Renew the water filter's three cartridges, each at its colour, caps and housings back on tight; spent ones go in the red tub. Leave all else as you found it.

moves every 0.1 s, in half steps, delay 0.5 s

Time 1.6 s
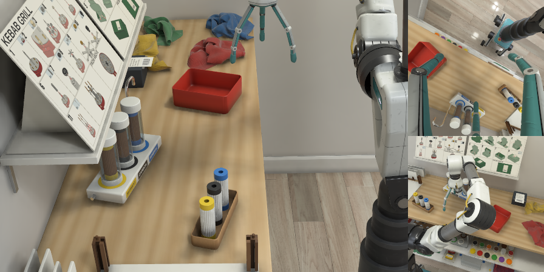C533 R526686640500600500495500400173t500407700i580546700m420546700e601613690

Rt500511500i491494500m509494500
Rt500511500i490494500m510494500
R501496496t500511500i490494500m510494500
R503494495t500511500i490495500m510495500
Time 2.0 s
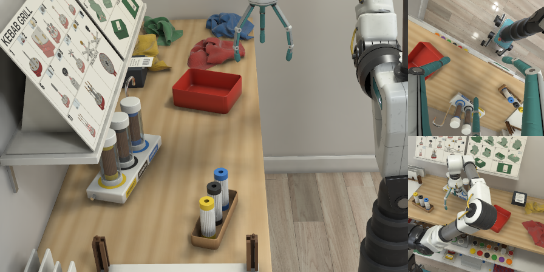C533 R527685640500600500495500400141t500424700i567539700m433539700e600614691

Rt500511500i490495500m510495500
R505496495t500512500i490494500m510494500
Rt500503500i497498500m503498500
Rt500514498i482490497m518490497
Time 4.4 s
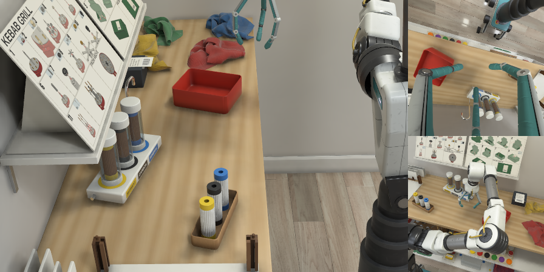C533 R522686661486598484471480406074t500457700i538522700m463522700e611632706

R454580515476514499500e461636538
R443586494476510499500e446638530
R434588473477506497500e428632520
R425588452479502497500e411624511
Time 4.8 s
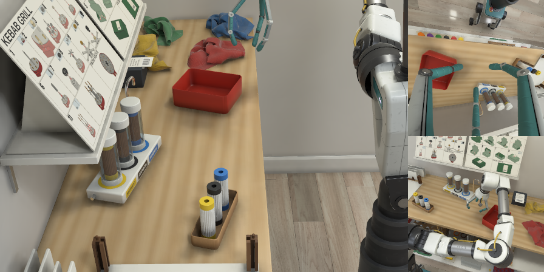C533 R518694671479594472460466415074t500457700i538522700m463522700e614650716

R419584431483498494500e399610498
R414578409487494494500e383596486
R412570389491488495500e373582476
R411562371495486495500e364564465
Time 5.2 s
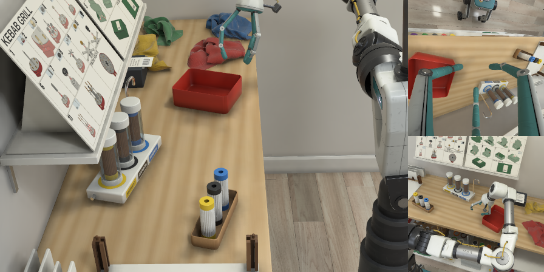C533 R510708673477588459454453425074t500457700i538522700m463522700e609672723

R415554357501482496500e358546454
R421542346508482497500e352528442
R427534339514478500500e351508432
R434526338519478503500e356492424
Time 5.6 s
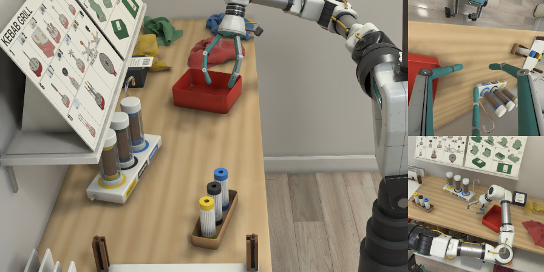C533 R497722661481585450453448429074t500457700i538522700m462522700e591693723

R443518338523478505500e361476415
R451512343527478508500e368460408
R458508348532480512500e377446402
R462504360536480515500e388432397
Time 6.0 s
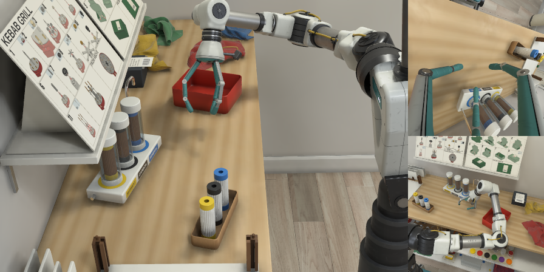C533 R483732637489585449459450424074t500457700i538522700m462522700e566702715

R468500371539482517500e402422395
R471496385541484520500e416416393
R473494399542486522500e430414395
R473492413542486524500e442412393
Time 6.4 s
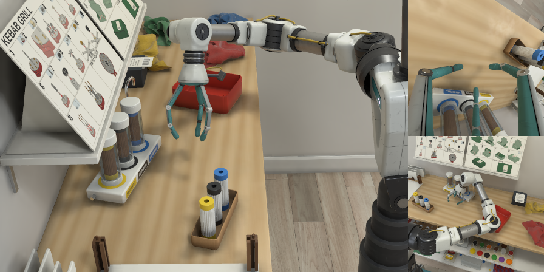C533 R474736611493591460471460413074t500457700i538522700m462522700e542699700

R473488427540488527500e455412395
R473484437538490529500e468414404
R472480447536492529500e477420406
R472478458536492527500e486424413
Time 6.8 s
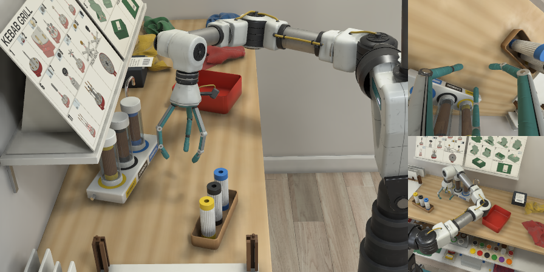C533 R468737591487597481484479404074t500457700i538522700m462522700e524687681

R473476465534494527500e492428418
R474474473530496526500e497436424
R477474477528496524500e500446429
R479474481523496523500e503452439
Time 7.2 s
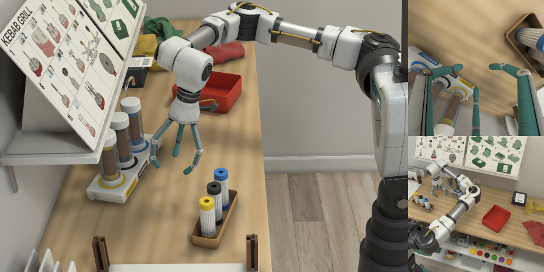C533 R462736580473596502492500400074t500457700i538522700m462522700e515672663

R480476485521496519500e504460445
R484476488517498518500e506466457
R489480492514498514500e505474465
R491484495510500511500
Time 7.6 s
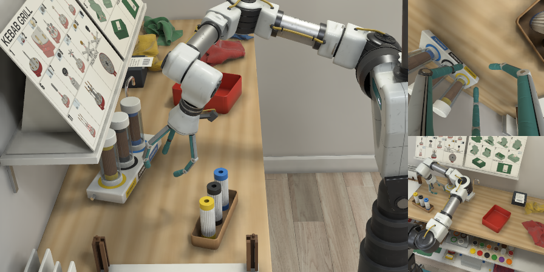C533 R456731576458589518494518402074t500457700i538522700m462522700e514659648

R495490497
R500494498503500504500
hold
hold
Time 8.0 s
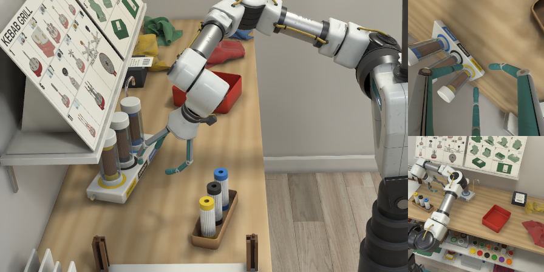C533 R452727574448581527493528404074t500457700i538522700m462522700e515651638

R500500498
R490510497
R475524495
R455542498
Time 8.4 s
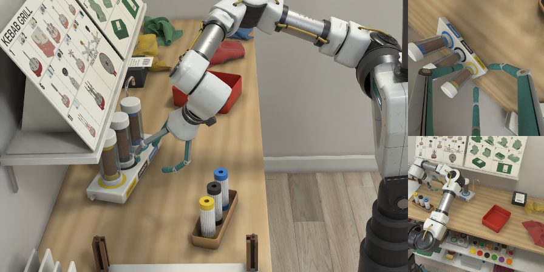C533 R451726574445578530492531405074t500457700i538522700m462522700e515649635

R440554503
R437554509502498500500
R443544512
R461526512
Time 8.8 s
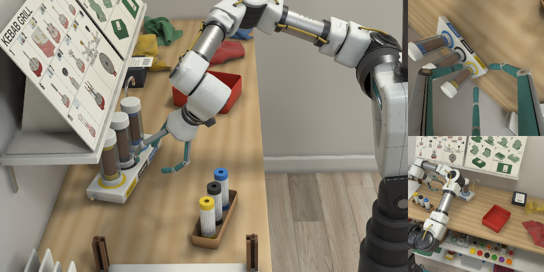C533 R450727574445578530492531405074t500457700i538522700m462522700e515649635

R479514509
hold
R498500500
hold
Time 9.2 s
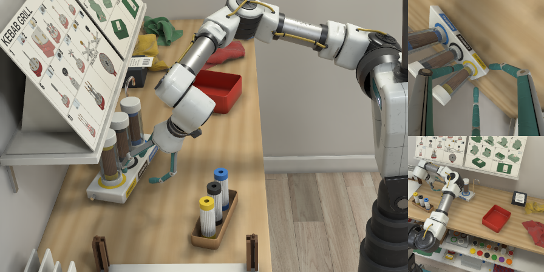C533 R440735575445578530493532405074t500457700i538522700m462522700e513655633

hold
hold
hold
hold
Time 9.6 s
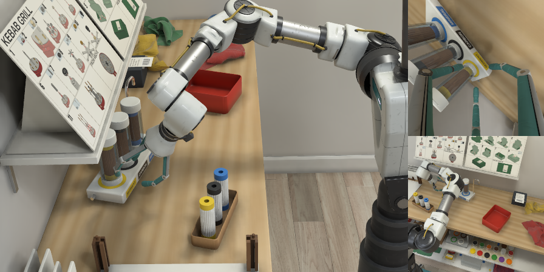C533 R436738576445578530493532406074t500457700i538522700m462522700e512659633

R489498506
R476496514
R461498522
R455498525498500500500
R453498525
R455496525
R461496522
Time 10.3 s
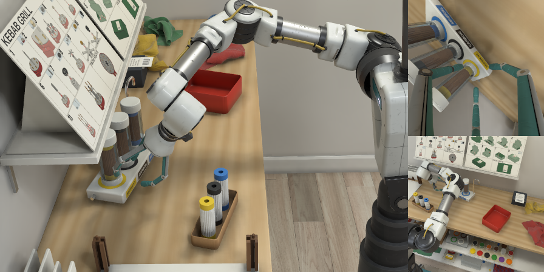C533 R434738577445578530493532405074t500457700i538522700m462522700e512659633

R466496519
R479498511
R491498505
hold
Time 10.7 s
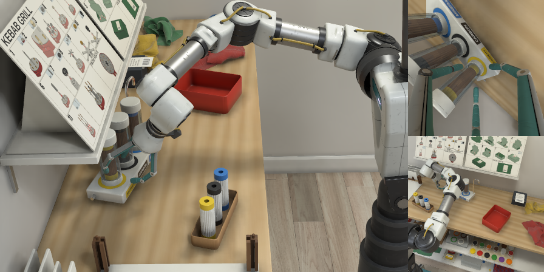C533 R427738581445578530493531405074t500457700i538522700m462522700e511661634

hold
hold
R502498498t500514501i519511500m514492501
Rt500513501m515491500
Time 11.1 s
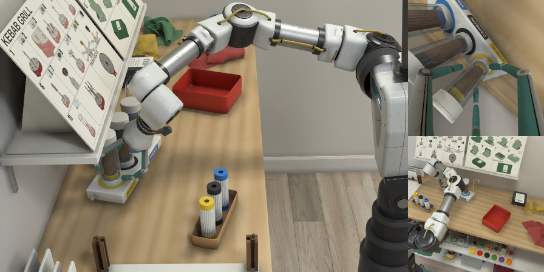C533 R421738584445578529493531405074t500457700i538522700m462522700e511662635

Rt500514500m515491499
Rt500516499m518488496
hold
hold
Rm517486496
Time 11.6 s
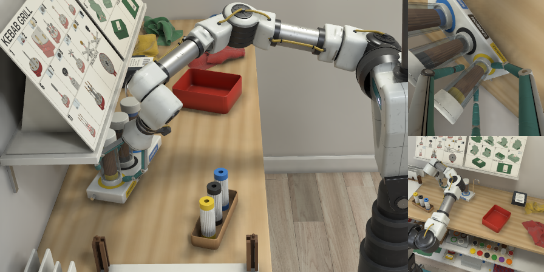C533 R421738584445578529493531405074t500463701i549528700m468519701e511662635

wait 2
R500500498
R494500501
R490502501
R486502504
R485502506
R483502508
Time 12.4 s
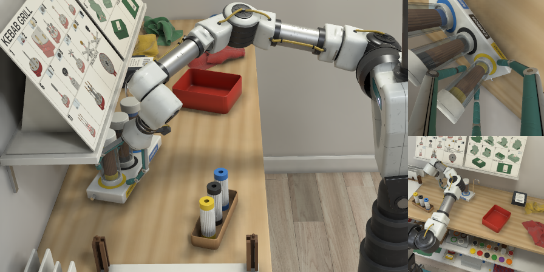C533 R421738584444578530493531405077t500466702i556532700m470520701e511662634

hold
hold
hold
hold
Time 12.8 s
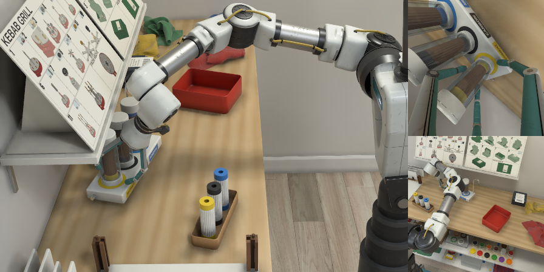C533 R419738585445578530493531405075t500467702i556532700m473520701e511663634

R510496497502498500500
R521494491502494500500
R529494488500490500500
R536494485500488500500
R536494485500488500500
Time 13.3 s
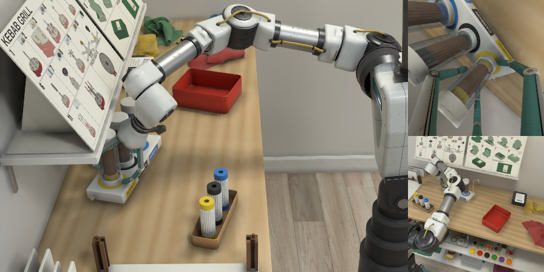C533 R417738585444578529493531405070t500470702i556533700m477518700e510664634

R530494486500488498500
R521494489
hold
hold
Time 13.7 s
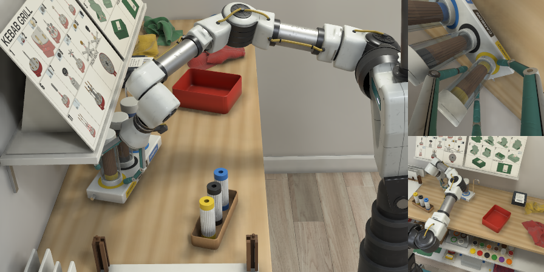C533 R419738585443578527497531405072t500469702i556533700m474518701e511663636

hold
hold
R525494488500494500500e503492506
R538494484500486500500
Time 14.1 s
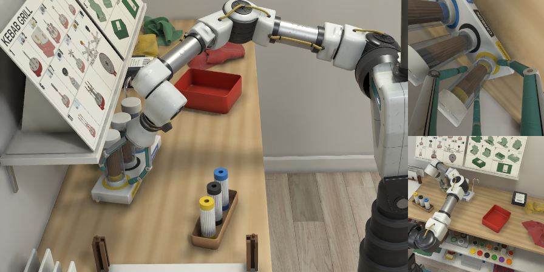C533 R421738584442578524503531405072t500469702i556533700m474518701e511662640

R552494482500480500500
R558494482500478500500
R556494484500478502500
R556496484500478500500
R560494483500478500500
R561494485500478500500
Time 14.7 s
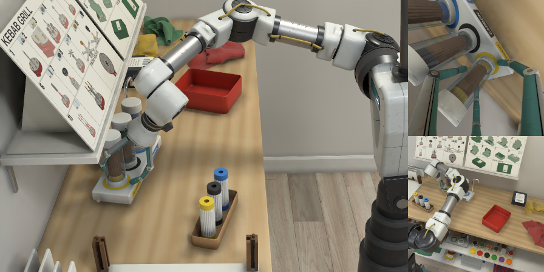C533 R423738583441578522506531405072t500469703i556533700m474517701e512660641

R557494488500478500500
R557494490500478500500
R559494492500478498500e518488538
R560494494500478500500e518492542
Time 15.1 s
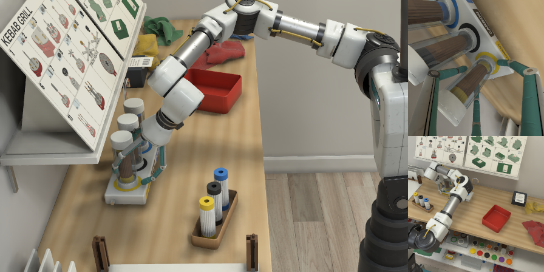C533 R431738581439578514518532407072t500469703i556533700m475517701e514658648

R558494496500478500500e520490542
R558494498500478500500
R561494499500478500500
R555494500500478500500
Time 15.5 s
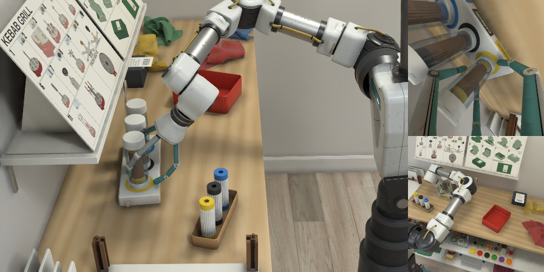C533 R439738580437578506530531410071t500468703i556533700m476516701e516657655

R542494500500478500500
R534494499500478500500
hold
hold
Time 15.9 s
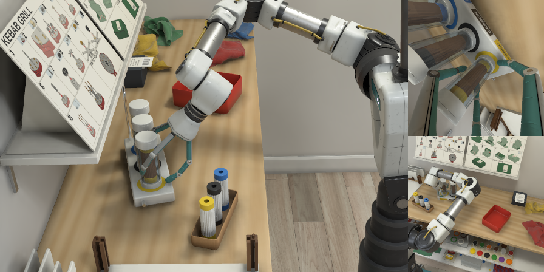C533 R447738579437578498541531414071t500467703i556533700m477516701e519655661

R513494494
R513494494502498500500
hold
hold
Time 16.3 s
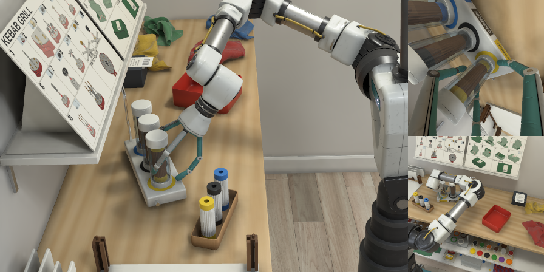C533 R453738580437577490551531420072t500467703i556533700m476516701e522656669

hold
Rt500507499m506496498
R511492494t500501500m501500500
Rt500499500i501501500m499501500
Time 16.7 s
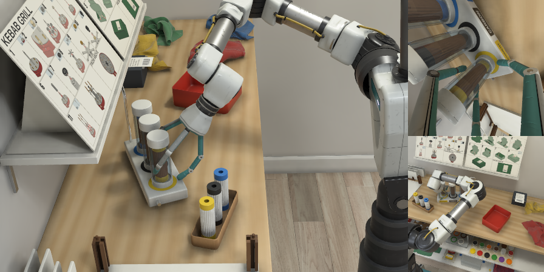C533 R454738580438578488554532422072t500467703i556533700m475515701e523656670

Rt500499500i502501500m499501500
Rt500500499i503501500m498501500
Rt500500499i503502500m498501500
Rt500495497i506503500m492505499
R508496497500500500500t500492497i504502500m489506499
R524498501t500493497i501501500m492505499
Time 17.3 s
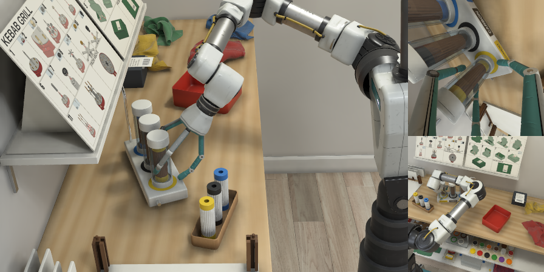C533 R454738580438578489554532422076t500463703i556533700m474515701e523656670

R546498508t500498499i498499500m497502499
R577498519t500502500i497498500e525488537
R596498537t500503500i496498499e538486553
R577498572500496500500i496498500e561498586
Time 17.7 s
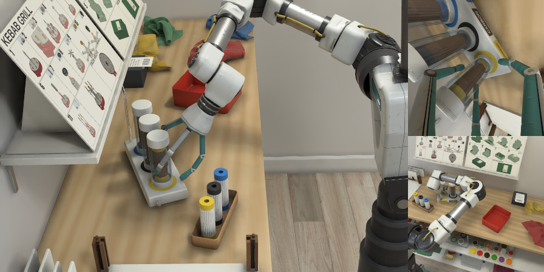C533 R455738580438578488554532422084t500459702i561535700m470518701e523656670

R539496606500490500500t500501500i496498500e586518619
R504496631500484498500i496498500e609534638
R490494643500478498500i496498500e625550640
R484494644500476500500i496498500e631556627
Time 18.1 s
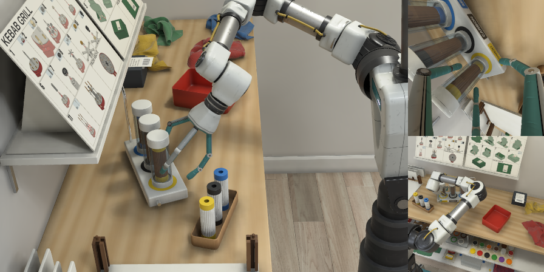C533 R461737581438578488555531422094t500454699i561535700m462522700e525655672

R482494644500474500500i496498500e631562609
R480496640500474500500i496498500e626562591
R474496633500474500500i496498500
R459502597500474502500i496498500
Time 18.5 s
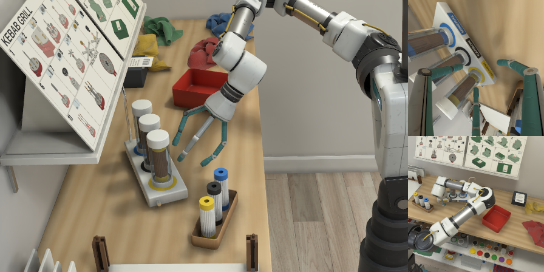C533 R470737596439578485558531425088t500456699i556532700m462522700e537656689

R443506555500476502500i496498500
R448508518502480502500i497497500
R464504499i497497500
R485500494500494502500i496498500
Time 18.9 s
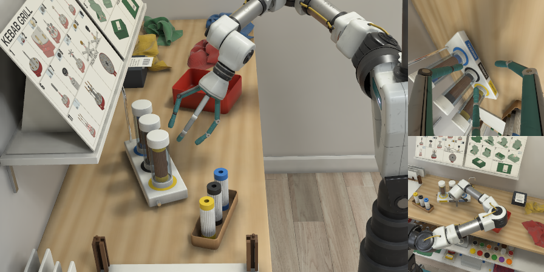C533 R466737620442578476568531434085t500456700i551530699m462522700e558665709

Ri496498500
Ri496498500
Ri496498500
Ri496498500
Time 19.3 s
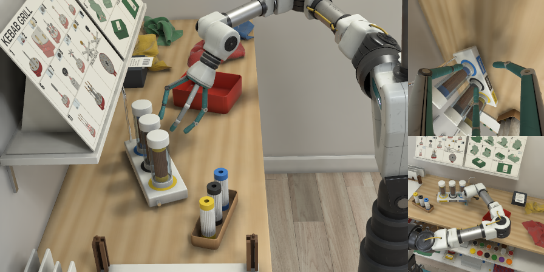C533 R458738633446578468577531444081t500456700i546527699m462522700e564671714

hold
hold
R488498490
R475498481
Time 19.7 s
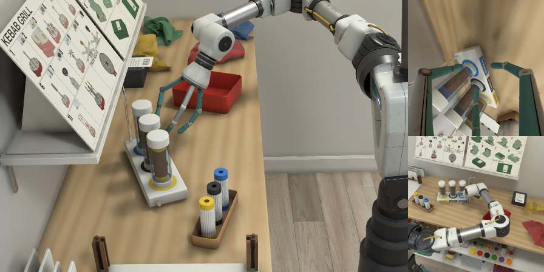C533 R456738632446578467578531446078t500456700i542524699m462522700e563672713

R460498471502502500500
R453498468
R451496469
R453496470e456492472
R458496472e460494473
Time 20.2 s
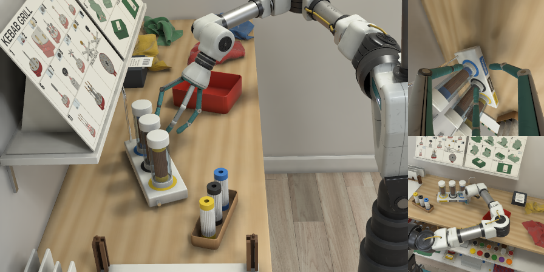C533 R456738632446578467578531446075t500456700i538522699m462522700e562672713

R464496477e466494477
R477498483
hold
hold
